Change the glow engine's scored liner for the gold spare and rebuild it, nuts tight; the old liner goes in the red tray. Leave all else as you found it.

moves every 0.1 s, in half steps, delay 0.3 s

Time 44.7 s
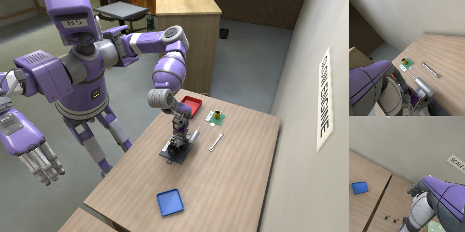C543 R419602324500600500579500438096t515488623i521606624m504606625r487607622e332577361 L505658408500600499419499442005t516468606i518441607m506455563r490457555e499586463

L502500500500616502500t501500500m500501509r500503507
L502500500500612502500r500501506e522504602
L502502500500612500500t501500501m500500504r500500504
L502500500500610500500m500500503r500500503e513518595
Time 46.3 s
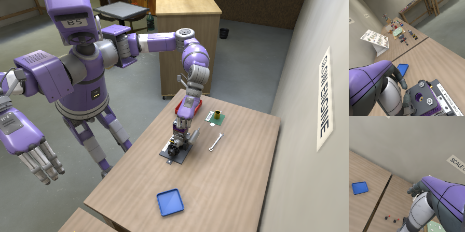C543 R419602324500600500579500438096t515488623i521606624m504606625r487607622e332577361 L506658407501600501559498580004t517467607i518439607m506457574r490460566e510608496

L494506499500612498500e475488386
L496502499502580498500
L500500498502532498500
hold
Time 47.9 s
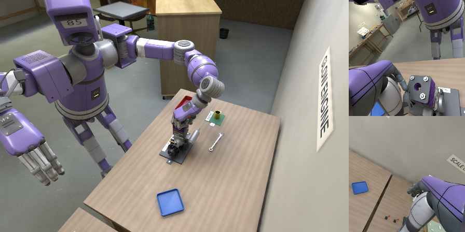C543 R419602324500600500579500438096t515488623i521606624m504606625r487607622e332577361 L505659407501600502586498552000t517464605i519444608m507457571r490460563e509609483

L502500502498404500500i502508496m500500497r500500497
L502500502498412500500m500500497e493454539
L500500502498416500500m500500497r500499497
L500500502498422500500
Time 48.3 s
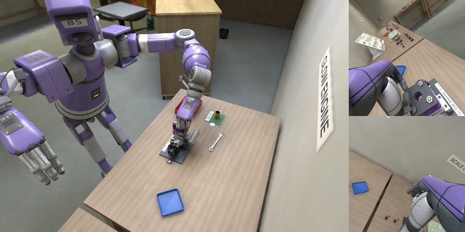C543 R419602324500600500579500438096t515488623i521606624m504606625r487607622e332577361 L506659407500600502533498594000t517464605i519444608m507457568r490460560e510602501

Re502500500 L498500502498420502500m500499497e498490500
L498500502500414500500i500507496r500499499
L500500502500410500500
L500500502500398500500
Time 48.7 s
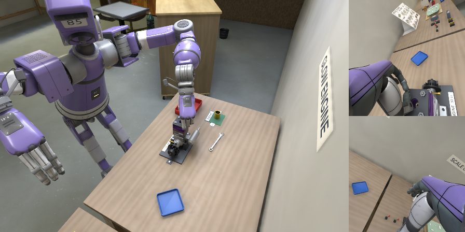C543 R419602324500600500579500438096t515488623i521606624m504606625r487607622e332577361 L506658407499600501468499595000t517464605i520444608m507456564r490459557e509596504

L500500502500386500500m500499499r499499499e496488414
L500500500500396498500
L500500500502414498500
L500500500502430500500
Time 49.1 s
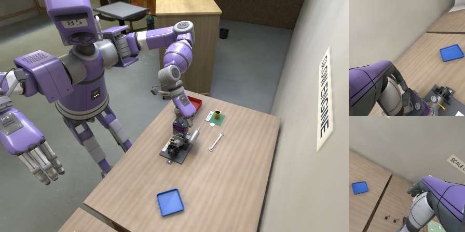C543 R419602324500600500579500438096t515488623i521606624m504606625r487607622e332577361 L506658408498600500417499556000t517464606i519444608m507455563r490458556e509595493

L500500500502436500500e488496441
L500500500502436500500
L500500500502436500500
L500502500500436502500e483494450
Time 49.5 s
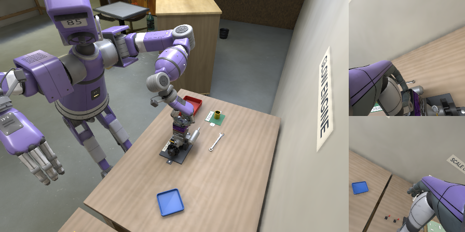C543 R419602324500600500579500438096t515488623i521606624m504606625r487607622e332577361 L506658408499600499400499505000t517465606i519445608m507455562r489457556e507594479

L500502498500436502500e475472447
L500500500502434502500e470462443
L500500500502436502500e468468446
Re500498502 L500502500502438502500e471478453
